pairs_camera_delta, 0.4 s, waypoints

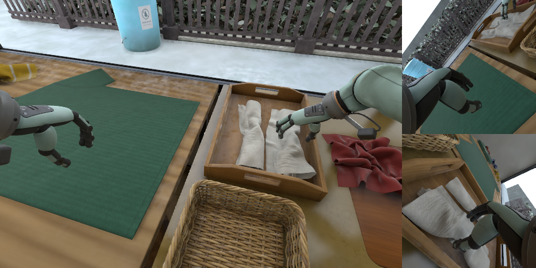R 255 7 535, 8 59 81, -96 -17 22, 56, tips 13 5 105, 18 74 105, 3 74 105. L -220 30 346, 0 71 70, -33 66 -67, 34, tips 13 -16 104, 18 -63 105, 3 -62 105. Base. Head 0 24. Camera 437, 0 -71 -70

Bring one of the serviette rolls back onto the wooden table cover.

R: position x=+0 y=+15 z=+15 rotation rx=+0.0 ry=+0.1 rz=+0.0 grip=+1 thumb thumb_x=+0 thumb_y=-1 thumb_z=+0 index index_x=+0 index_y=+0 index_z=+0 middle middle_x=+0 middle_y=-1 middle_z=+0 | L: position x=-1 y=+0 z=+1 rotation rx=-0.2 ry=+0.1 rz=+0.2 grip=-1 thumb thumb_x=+0 thumb_y=+0 thumb_z=+0 index index_x=+0 index_y=-1 index_z=+0 middle middle_x=+0 middle_y=+0 middle_z=+0 | base forward=+0 left=+0 turn_left=+0.0
